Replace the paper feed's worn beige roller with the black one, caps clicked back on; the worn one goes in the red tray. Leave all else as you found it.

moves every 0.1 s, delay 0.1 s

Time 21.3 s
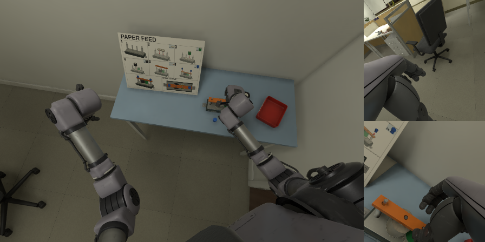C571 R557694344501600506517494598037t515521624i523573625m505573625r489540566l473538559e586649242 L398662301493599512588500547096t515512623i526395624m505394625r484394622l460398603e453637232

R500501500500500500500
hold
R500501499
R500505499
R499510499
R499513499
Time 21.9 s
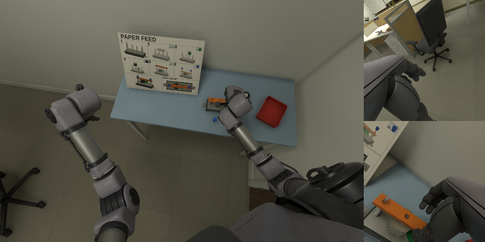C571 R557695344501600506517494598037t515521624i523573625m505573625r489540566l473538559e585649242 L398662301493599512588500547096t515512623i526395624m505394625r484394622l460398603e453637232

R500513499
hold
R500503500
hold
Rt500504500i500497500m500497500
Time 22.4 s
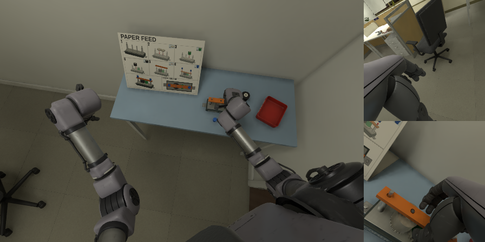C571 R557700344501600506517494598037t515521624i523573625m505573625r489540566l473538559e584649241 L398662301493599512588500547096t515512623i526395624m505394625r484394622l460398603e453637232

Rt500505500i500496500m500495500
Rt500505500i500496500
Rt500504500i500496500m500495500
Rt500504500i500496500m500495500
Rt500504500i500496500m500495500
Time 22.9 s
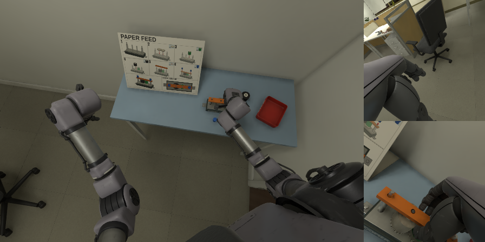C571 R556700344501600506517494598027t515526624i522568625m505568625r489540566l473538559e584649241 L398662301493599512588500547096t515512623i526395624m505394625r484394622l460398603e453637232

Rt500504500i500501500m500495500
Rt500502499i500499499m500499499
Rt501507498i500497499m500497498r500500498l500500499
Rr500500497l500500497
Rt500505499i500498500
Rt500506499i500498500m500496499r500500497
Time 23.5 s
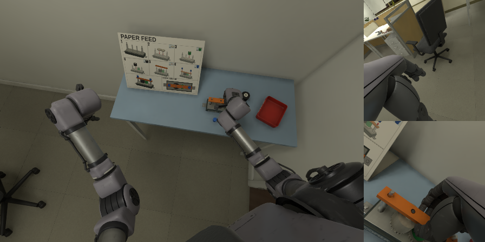C571 R556700344501600506517494598021t515529624i522565625m505565625r489540564l473538558e584649241 L398662301493599512588500547096t515512623i526395624m505394625r484394622l460398603e453637232

Rt501508498i500497499m500495498r500500497l500500498
Rl500500498
Rt501509498i500496499m500494498r500500497l500500498
R501498500l500501498
R501496500r500501497l500501498
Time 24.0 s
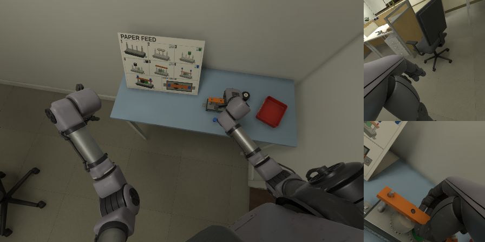C571 R556700344501600506517494598020t515530624i522565625m505565625r489540560l473538555e584649241 L398662301493599512588500547096t515512623i526395624m505394625r484394622l460398603e453637232

R501492500
R500486500l500501498
R500484500r500501499
R500486500
R500491500
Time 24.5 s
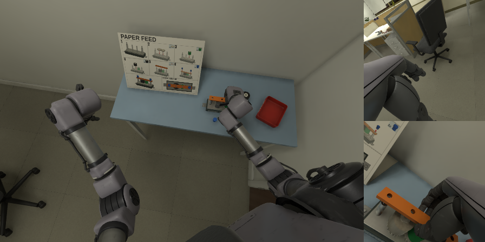C571 R557695344501600506517494598020t515530624i522565625m505564625r488541557l472539552e585649242 L398662301493599512588500547096t515512623i526395624m505394625r484394622l460398603e453637232

Rr500501499l500501499
hold
Rt500511497i500495499
Rt500512497m500494498
R501501500t501514496i500494499m500493498
R501504500
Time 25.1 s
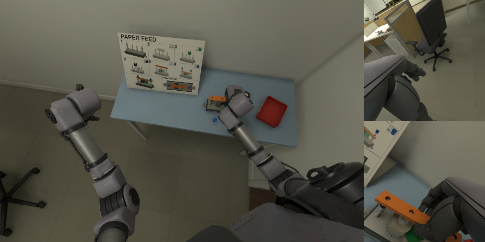C571 R557693344501600506517494598020t515530624i522565625m505564625r488543556l472540551e586649242 L398662301493599512588500547096t515512623i526395624m505394625r484394622l460398603e453637232

R501507500i500493498
R500508500m500492497
R500509500t500509498i500496499m500494498
R500509500
R500508500m500495498
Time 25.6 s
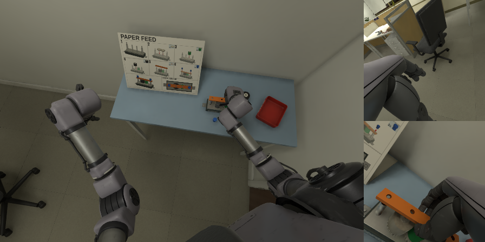C571 R557696344501600506517494598019t515530624i522564625m505564625r488543556l472540551e585649242 L398662301493599512588500547096t515512623i526395624m505394625r484394622l460398603e453637232

R500508500t501510497
R500506500t501505499i500498500m500497499
Rt501500500i500499500m500499500
Rt500499500i500501500m500501500
hold
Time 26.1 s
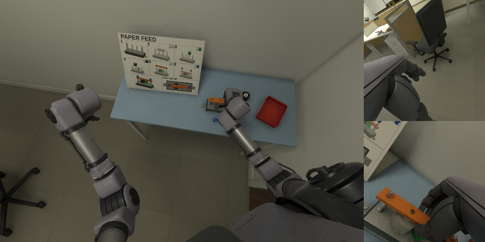C571 R557699344501600506517494598021t515529625i522565625m505565626r488543556l472540551e584649241 L398662301493599512588500547096t515512623i526395624m505394625r484394622l460398603e453637232

Rt500499500i500502500m500501500
Rm500501500
Rt500495500i500505500m500505500r500500501
Rt500493500i501507500m500507500r500498505l500499504
Ri500505500r500497506
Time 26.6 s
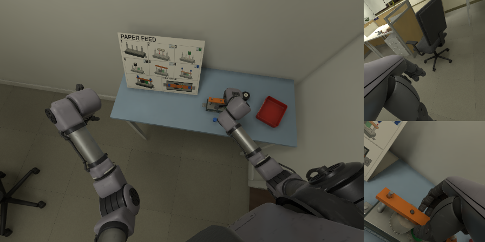C571 R557699344501600506517494598026t515526625i522567625m505567626r488543556l472540551e584649241 L398662301493599512588500547096t515512623i526395624m505394625r484394622l460398603e453637232

Rt500497500r500498507l500499504
Rr500499505l500499504
Rr500500504l500499504
Rl500499504
hold
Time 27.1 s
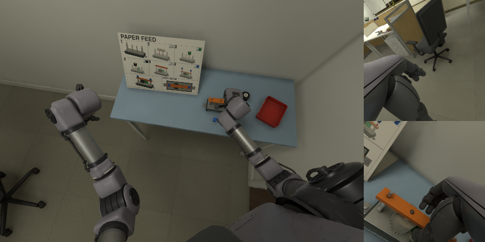C571 R557699344501600506517494598037t515521625i523572625m505573626r489540564l473539557e584649241 L398662301493599512588500547096t515512623i526395624m505394625r484394622l460398603e453637232

Rr500500501l500499501
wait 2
R500497500
R500496500
R500500500
R500505500
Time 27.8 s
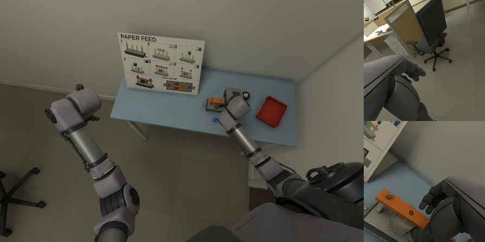C571 R557698344501600506517494598037t515521625i523572625m505573626r489540566l473538559e584649241 L398662301493599512588500547096t515512623i526395624m505394625r484394622l460398603e453637232

hold
hold
R500500500
Rt500505500i500497500m500495500
Rt500506500i500495500m500494500
Rt500506500m500494500
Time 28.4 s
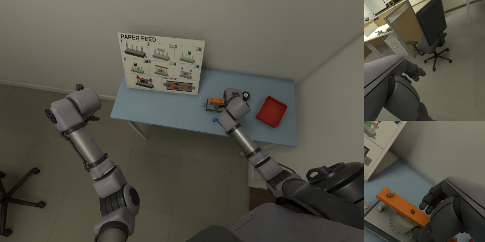C571 R557700344501600506517494598033t515523625i523571625m505571626r489540566l473538559e584649241 L398662301493599512588500547096t515512623i526395624m505394625r484394622l460398603e453637232

Rt500505500i500495500m500494500
Rt500505500i500495500m500494500
Rt500505500i500495500m500494500
Rt500500499i500495500m500499499
Rt500505498i500498499m500496498
Rt501511497i500497499m500494497r500500498l500500499
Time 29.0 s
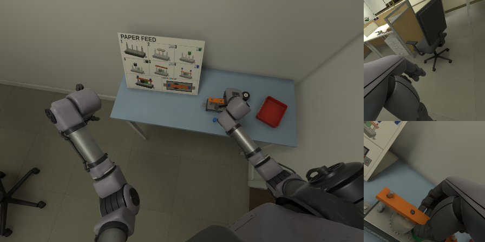C571 R557700344501600506517494598021t515528625i522564626m505564627r489540566l473538559e584649241 L398662301493599512588500547096t515512623i526395624m505394625r484394622l460398603e453637232

Rt502516496i500494498m500491497r500500497l500500497
hold
Ri499493498m500490496r500500497
Rr500500497l500500498
Rl500500498
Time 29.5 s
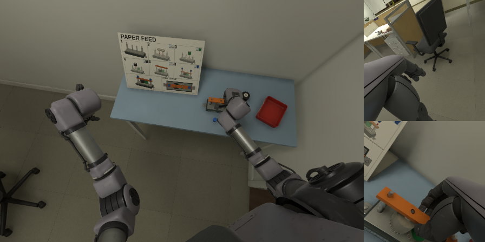C571 R557700344501600506517494598019t515530624i522564625m505564626r489540562l473538556e584649241 L398662301493599512588500547096t515512623i526395624m505394625r484394622l460398603e453637232

Rr500500497l500500498
R500499500l500501498
R500497500r500501497l500501498
R500492501
R500486501t501512497m500492497r500501498l500501498
R500484501t501510498i500495499m500494498r500501498
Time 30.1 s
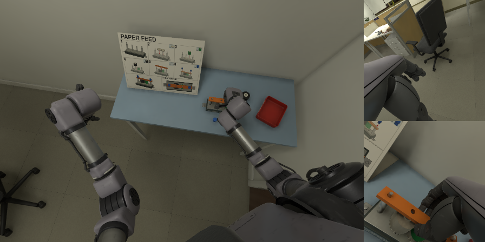C571 R557698344501600506517494598019t515530624i522564625m505564626r488541558l473538553e584649242 L398662301493599512588500547096t515512623i526395624m505394625r484394622l460398603e453637232

R500486500
R500490500r500501499l500501499
Rr500501500
R500499500
hold
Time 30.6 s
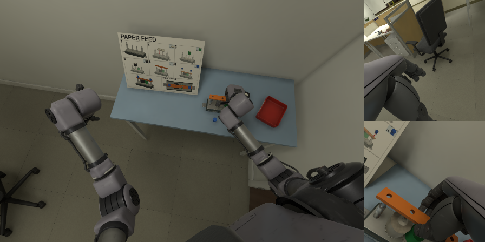C571 R557692344501600506517494598020t515529625i522564625m505564626r488542556l472540551e586649242 L398662301493599512588500547096t515512623i526395624m505394625r484394622l460398603e453637232

hold
R500498505
R500496512
R501501525
R501509536499500501500
R501518542
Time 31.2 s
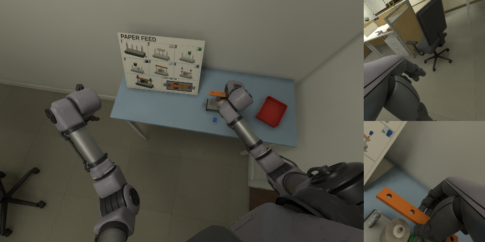C571 R557693351501600506517494598020t515529625i522564625m505564626r488543556l472540551e585649247 L398662301493599512588500547096t515512623i526395624m505394625r484394622l460398603e453637232

R501525545500499501500t501513496i500494498m500493497
R500534541t501514496
R500538534500499501500t501515495i499493497m500492497
R500538522
R501533513i500493498
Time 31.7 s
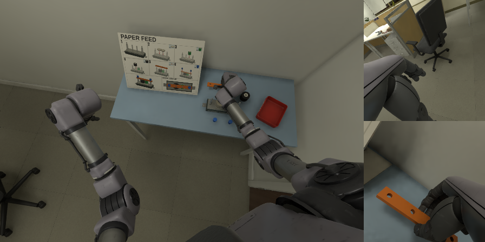C571 R557709372499600504516496599019t515529624i522564625m505563626r488543556l472540551e576647267 L398662301493599512588500547096t515512623i526395624m505394625r484394622l460398603e453637232

R500525504
R499516501t501511497i500495499m500494498
R499507500t500504499i500498499m500498499
Rt500499500i500500499m500501500
Ri500501500
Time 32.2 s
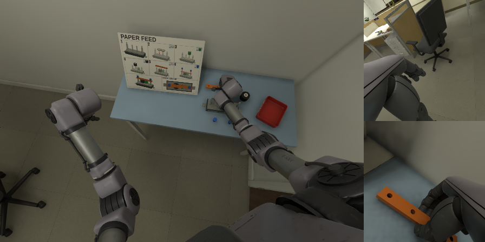C571 R557718375499600505516496599020t515529624i522564625m505564626r488543556l472540551e570646272 L398662301493599512588500547096t515512623i526395624m505394625r484394622l460398603e453637232

Rt500499500i500501500m500501500
Rt500498500i500501500
Rt500496500i500503500m500502500
Rt500491500i501507500m500508499r500499503l500499502
Rt500488500i501509500m500510499r500499505l500499504
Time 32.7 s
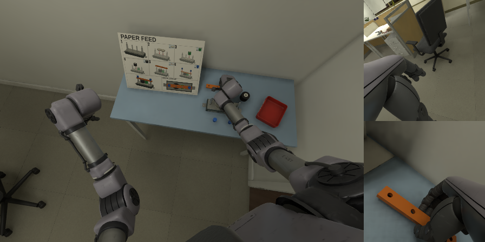C571 R557718374499600505516496599025t515528624i522567625m505567626r488543556l472540551e570646272 L398662301493599512588500547096t515512623i526395624m505394625r484394622l460398603e453637232

Rt500488500i501506500m500507499r500499505l500499504
Rt500490500i500502500m500502500r500499506l500499505
Rr500499505l500499504
Rt500496501r500499504l500499504
hold
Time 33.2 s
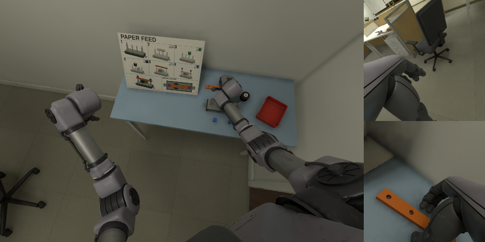C571 R557718374499600505516496599044t515516624i523574625m505575625r489540565l473538557e570646272 L398662301493599512588500547096t515512623i526395624m505394625r484394622l460398603e453637232

Rt500499501
Rt501500501
Rt501501501
R501501499
R501496499t500502500
R500490499t500499500i500503501m500503500
R499481498501497495500t500496499i501506500m500506500
R497475496500494490500t500492499i501509500m500509500
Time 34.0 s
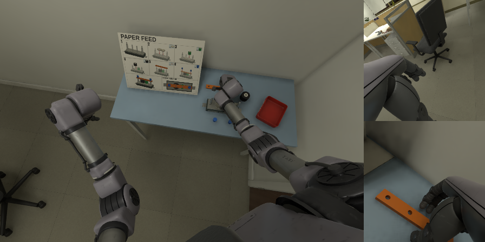C571 R558716374499600504516496599043t515517625i523575625m505575625r489540566l473538559e571646271 L398662301493599512588500547096t515512623i526395624m505394625r484394622l460398603e453637232

R494472490500492486500t500492499i501509500m500509500
R493473484500491485500
R493476478500490484500
R493478475500490483500
R491481472500490483500
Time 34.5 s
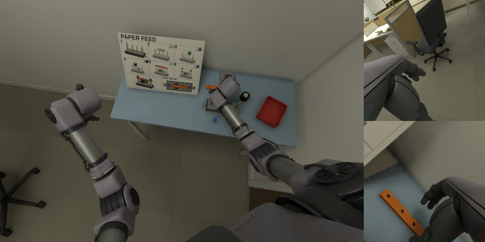C571 R556702368522597507500493600063t515508624i524586625m505586625r489540566l473538559e571648263 L398662301493599512588500547096t515512623i526395624m505394625r484394622l460398603e453637232

R491485471500491484500
R491487469500491483500
R491490469499491483500
R491494471499491485500
R493498475500492487500
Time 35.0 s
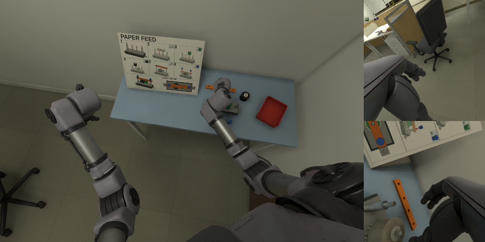C571 R552693352549586513481497598063t515508624i524586625m505586625r489540566l473538559e565652248 L398662301493599512588500547096t515512623i526395624m505394625r484394622l460398603e453637232

R496504484500495491500
R498508491
R499506498500499499500
hold
hold
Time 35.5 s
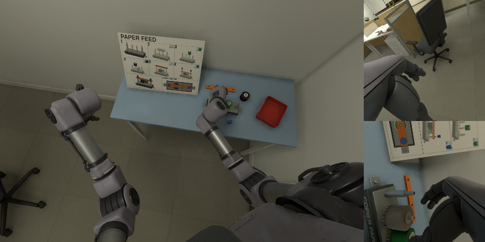C571 R550694345559579517472500596063t515508624i524586625m505586625r489540566l473538559e561652240 L398662301493599512588500547096t515512623i526395624m505394625r484394622l460398603e453637232

hold
R500506500
R500512500
R500517499
R500521500
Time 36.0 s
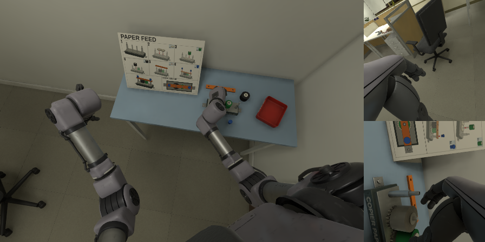C571 R550698345559579517472500596063t515508624i524586625m505586625r489540566l473538559e561652240 L398662301493599512588500547096t515512623i526395624m505394625r484394622l460398603e453637232

R500519500
R500514500
R500507500
R500502500500500500500
hold
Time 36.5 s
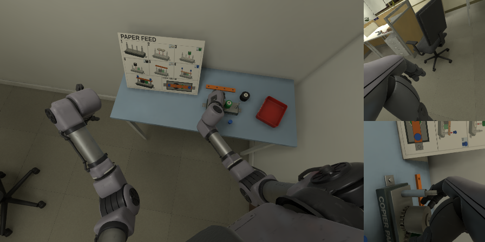C571 R550705344559579517472500596063t515508624i524586625m505586625r489540566l473538559e561652241 L398662301493599512588500547096t515512623i526395624m505394625r484394622l460398603e453637232

Rt500503500i500498500m500498500
Rt500507500i500495500m500495500
hold
Rt500506500i500495500m500495500
Rt500504500i500495500m500495500
Rt500504500i500495500m500495500
Ri500495500m500495500
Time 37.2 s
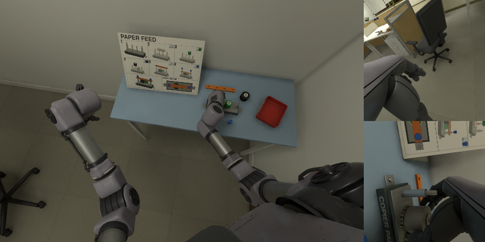C571 R550705344559579517472500596049t515515624i523579625m505579625r489540566l473538559e561652241 L398662301493599512588500547096t515512623i526395624m505394625r484394622l460398603e453637232

Rt500504500i500495500m500495500
Rt500499500i500499500m500495500
Rt500503500i500498500m500499500
Rt500510499i500495499m500496499r500500498l500500498
Rt501517497i499492498m500494497r500500497
Rt501517497i499492498m500492497l500500497
Rt501518497i499490499m500491498r500500497
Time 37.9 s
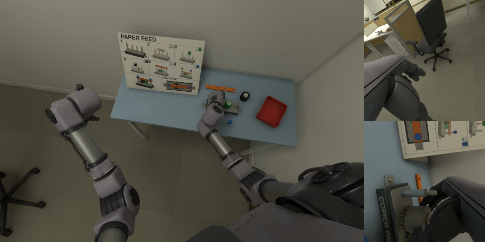C571 R550705344559579517472500596042t515518624i523575625m505575625r489540564l473538558e561652241 L398662301493599512588500547096t515512623i526395624m505394625r484394622l460398603e453637232

R500500500i499490499m500491498r500500497l500500498
Rt502517497l500500498
Rr500500497l500500498
R500499500
R500495500r500501497l500501498
R500489500
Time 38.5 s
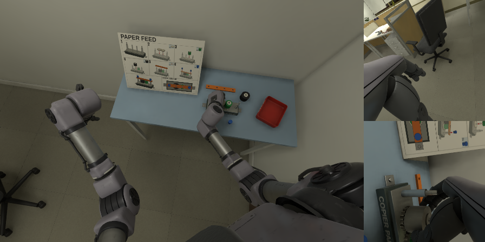C571 R550705344559579517472500596041t515518624i523575626m505574625r489540559l473538554e561652241 L398662301493599512588500547096t515512623i526395624m505394625r484394622l460398603e453637232

R500480500
R500471500r500501499l500501498
R502469500500501500500
R507471500500503500500
R523477498500508499500r500501499l500501499
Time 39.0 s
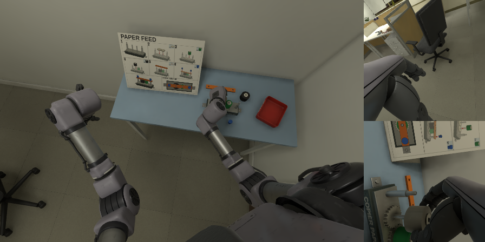C571 R550694344559579517473500596041t515518624i523575626m505574625r488542557l472539551e561652240 L398662301493599512588500547096t515512623i526395624m505394625r484394622l460398603e453637232

R539485497500512499500
R548492496500514500500
R551496496500515500500
R551500496499515499500
R552502496500515499500
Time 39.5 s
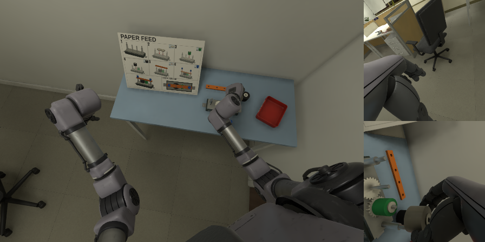C571 R570687342561579505493500600041t515518624i523575626m505574625r488543556l472540550e576651242 L398662301494599512588500547096t515512623i526395624m505394625r484394622l460398603e452637232

R551504496500515500500
R551506495500515500500
R551508496500515499500
R550510496500515499500
R549513496500515500500
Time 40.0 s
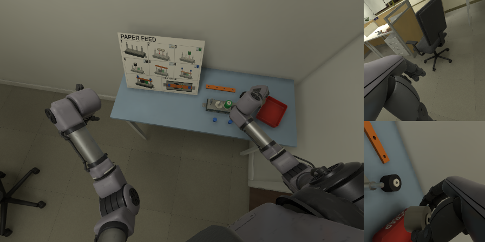C571 R598689339560579487521500598041t515518624i523575626m505574625r488543556l472540550e598644247 L398662301494599512588500547096t515512623i526395624m505394625r484394622l460398603e452637232

R548516496500514500500
R541520497500513500500
R531522497500511500500
R518519499500508500500
R508513499500505500500
